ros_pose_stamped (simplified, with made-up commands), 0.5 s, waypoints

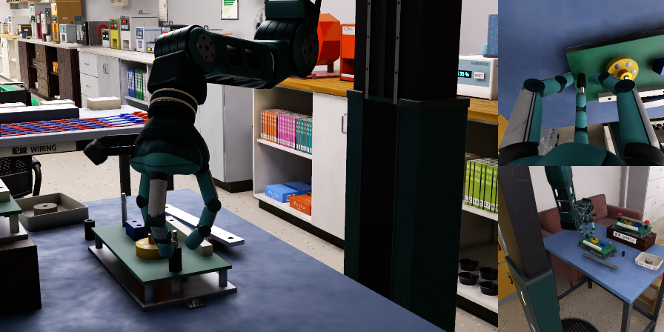R 420 247 921, 0 0 -100, -62 -79 0, 30, tips 0 -23 152, 20 11 153, -20 12 153. Base. Camera 681 1061 1202, -40 -89 -21, -91 41 -1
pose: {position: {x: 0.4202, y: 0.2474, z: 0.9207}, orientation: {x: -0.945, y: 0.326, z: 0.000, w: 0.002}}
gripper: {position: 0.0297}
thumb: {thumb_x: 0.0000, thumb_y: -0.0232, thumb_z: 0.1523}
index: {index_x: 0.0196, index_y: 0.0113, index_z: 0.1526}
middle: {middle_x: -0.0204, middle_y: 0.0118, middle_z: 0.1526}
base: {forward: 0.0000, left: 0.0000, turn_left: 0.000}

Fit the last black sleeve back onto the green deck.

pose: {position: {x: 0.4335, y: 0.1633, z: 0.9663}, orientation: {x: -0.947, y: 0.322, z: 0.000, w: 0.002}}
gripper: {position: 0.0296}
thumb: {thumb_x: 0.0000, thumb_y: -0.0225, thumb_z: 0.1523}
index: {index_x: 0.0194, index_y: 0.0113, index_z: 0.1526}
middle: {middle_x: -0.0212, middle_y: 0.0122, middle_z: 0.1522}
